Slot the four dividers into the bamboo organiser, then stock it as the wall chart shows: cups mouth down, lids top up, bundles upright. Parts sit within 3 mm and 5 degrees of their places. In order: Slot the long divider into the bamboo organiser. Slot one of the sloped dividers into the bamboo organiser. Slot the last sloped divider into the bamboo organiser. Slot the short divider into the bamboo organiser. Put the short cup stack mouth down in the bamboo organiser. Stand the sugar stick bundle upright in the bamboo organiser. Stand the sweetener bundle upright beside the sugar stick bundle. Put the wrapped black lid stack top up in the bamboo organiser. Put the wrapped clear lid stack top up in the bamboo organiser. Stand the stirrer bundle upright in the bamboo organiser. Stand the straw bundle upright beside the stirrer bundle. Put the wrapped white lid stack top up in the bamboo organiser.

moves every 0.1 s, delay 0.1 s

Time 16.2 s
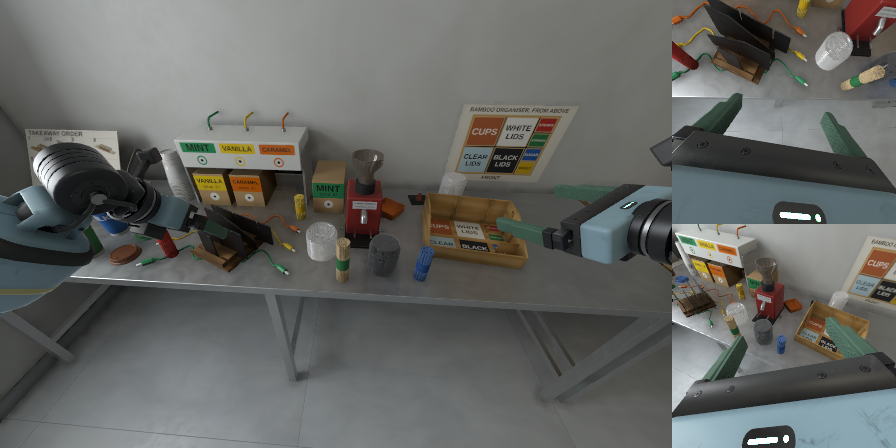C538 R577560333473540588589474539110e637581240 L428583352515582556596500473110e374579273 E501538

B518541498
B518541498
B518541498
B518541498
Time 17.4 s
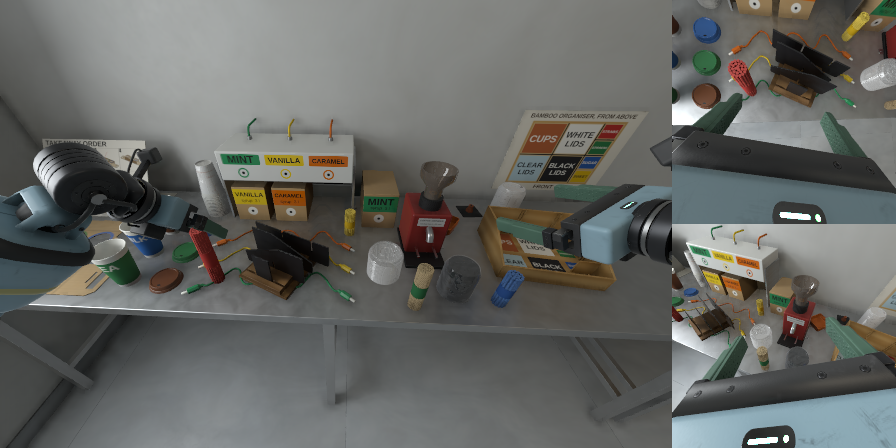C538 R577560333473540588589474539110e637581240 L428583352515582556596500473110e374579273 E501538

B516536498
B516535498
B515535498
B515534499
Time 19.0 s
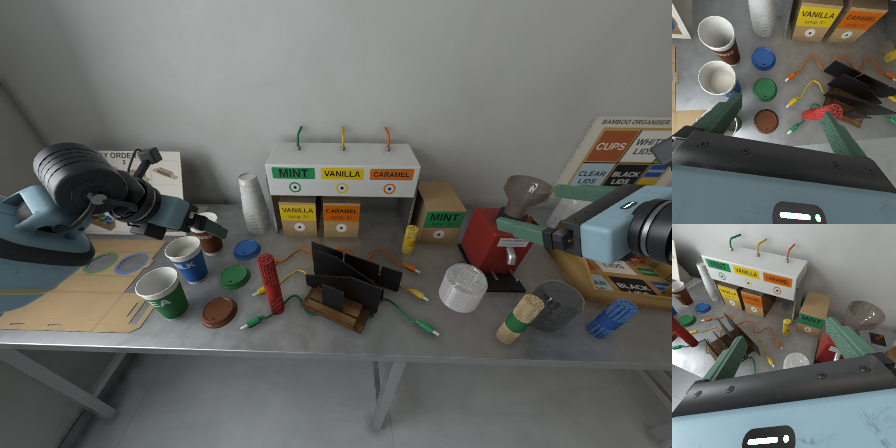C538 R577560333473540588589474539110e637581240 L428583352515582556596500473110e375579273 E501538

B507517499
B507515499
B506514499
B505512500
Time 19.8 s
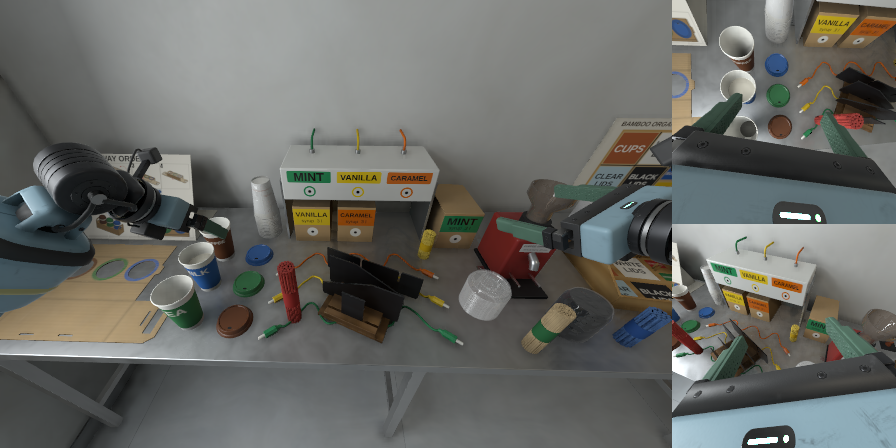C538 R577560333473540588589474539110e637581240 L428583352515582556596500473110e375579273 E501538

B502504500
hold
B500501500
hold
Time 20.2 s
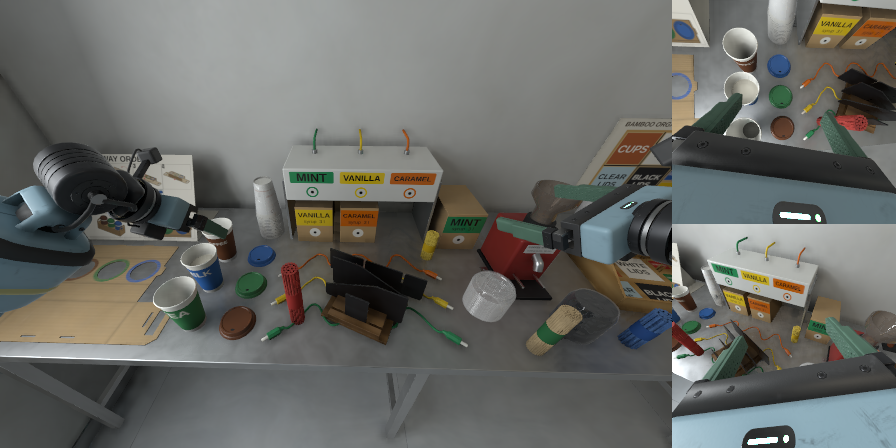C538 R577560333473540588589474539110e637581240 L428583352515582555596500473110e375579273 E501538

hold
hold
hold
hold
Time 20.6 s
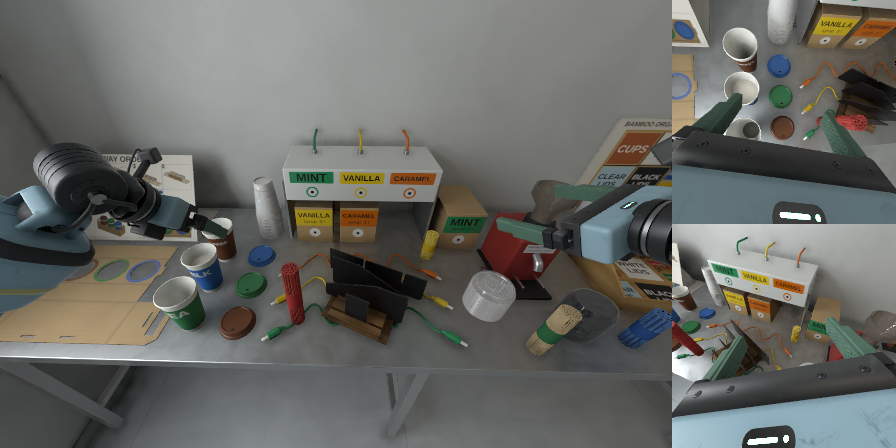C538 R577560333473540588589474539110e637581240 L428583352515582556596500473110e374579273 E501538

R494508504498498499460
R487516509496496499460
R481525515494493498460
R476531518492491497460
R473536520491490497460
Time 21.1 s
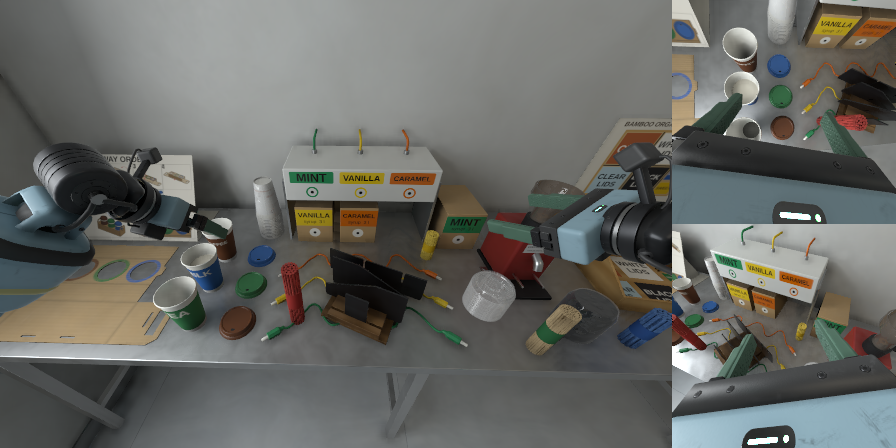C538 R572566337469545584586475545076e635583245 L428583352515582556596500473110e374579273 E501538

R471538521490490497465
R470540522490490497500
R470539522490489497500
R470539521490489497500
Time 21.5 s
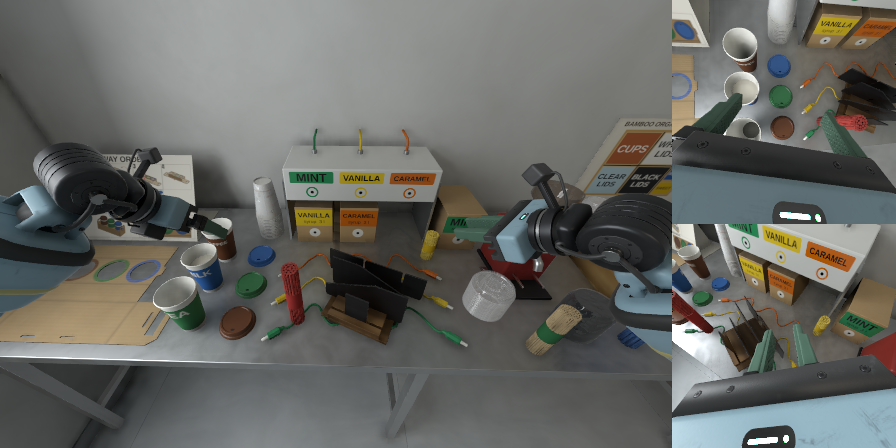C538 R560583346459558571576479561027e626589257 L428583352515582556596500473110e374579273 E501538

R471538521490490497500
R471539521490490497500
R471539521490489497500
R471539521490489496500
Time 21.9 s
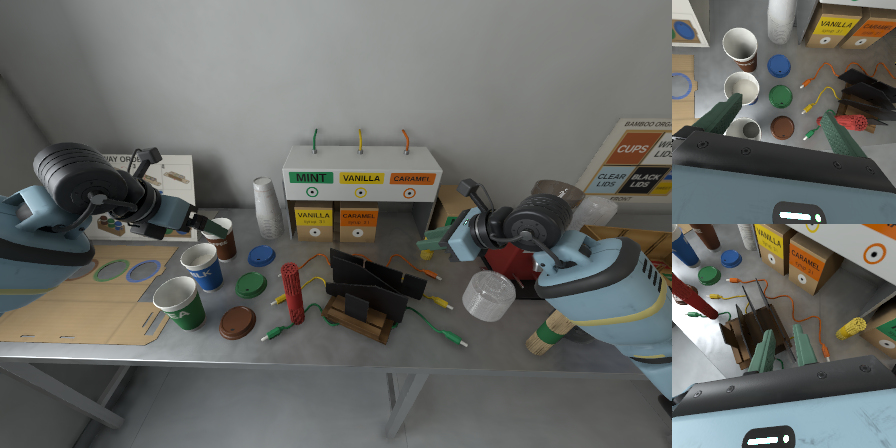C538 R547600355452570553564486575027e615593269 L428583352515582556596500473110e374579273 E501538

R472537520490490496500
R474534519491491497500
R476531517492492498500
R482524513494493498500
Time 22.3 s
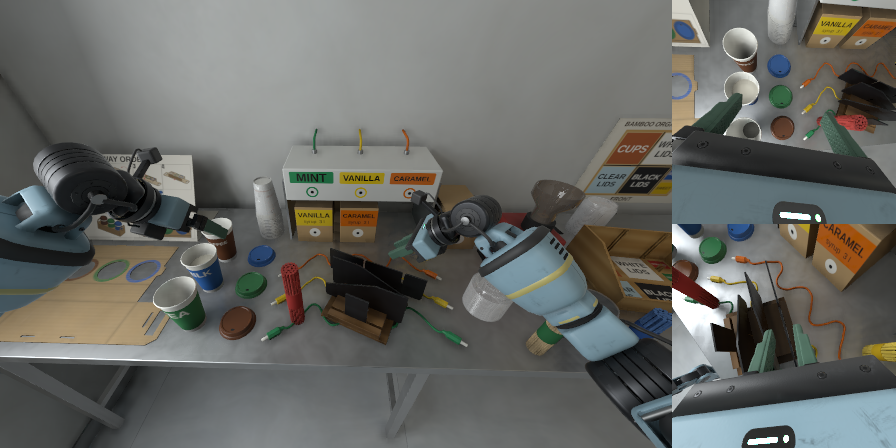C538 R535616364449579534551496586027e600594281 L428583352515582556596500473110e374579273 E501538

R488517509496495498500
R494509505498498499500
R498504502
hold
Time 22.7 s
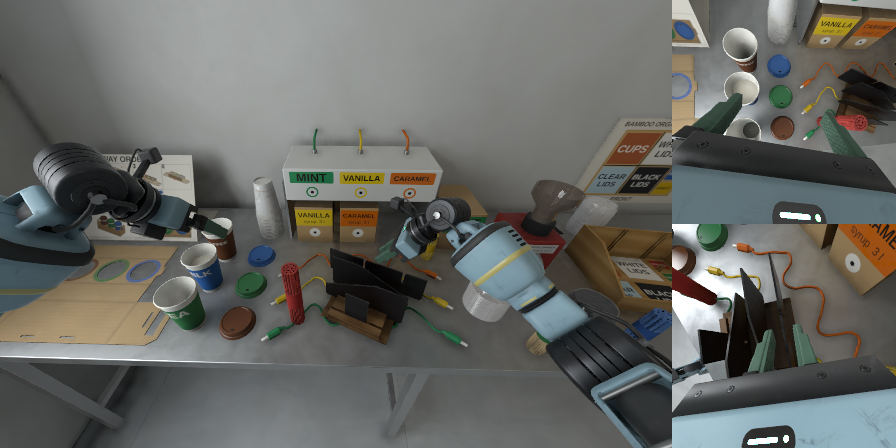C538 R529624368449582524544501590027e591592287 L428583352515582556596500473110e374579273 E501538

hold
hold
R499508499500500500493
R498517498500500499500
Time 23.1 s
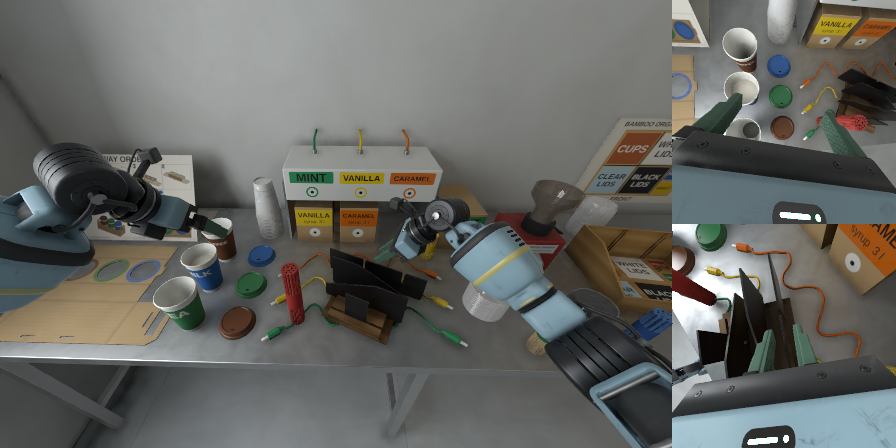C538 R529625368449582525544501590027e591592287 L428583352515582556596500473110e374579273 E501538

R498521498
R499520499
R500520499
R501517499
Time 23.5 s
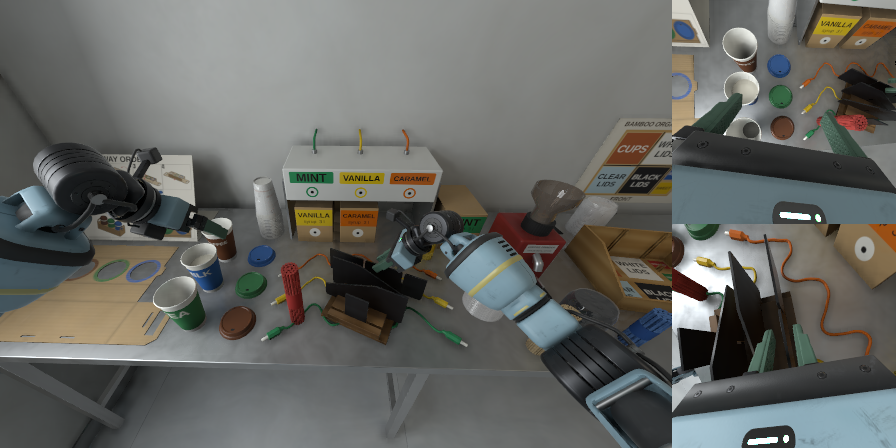C538 R528633367449583524544500590023e590595286 L428583352515582556596500473110e374579273 E501538

R501510500500500500497
R500504500
R499501500
R500501500500500500494
